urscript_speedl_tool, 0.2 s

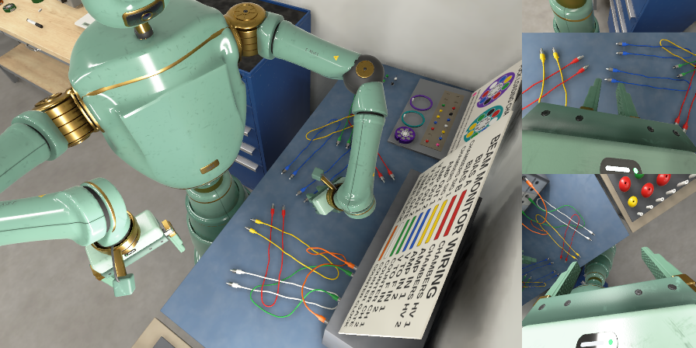R -273 587 216, 0 100 0, -83 0 -55, 110. L 61 863 507, -39 74 54, 80 -1 60, 28. Base. Camera 993, -9 82 56, 99 11 0

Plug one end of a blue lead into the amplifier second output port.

speedl(in_tool([0.000, 0.000, 0.000, 0.00, 0.00, 0.00]), a=5) # right
rq_move(0) # right
speedl(in_tool([0.001, 0.029, 0.040, 0.48, 0.02, -0.48]), a=5) # left
rq_move(191) # left
set_base([0.000, 0.000, 0.00])
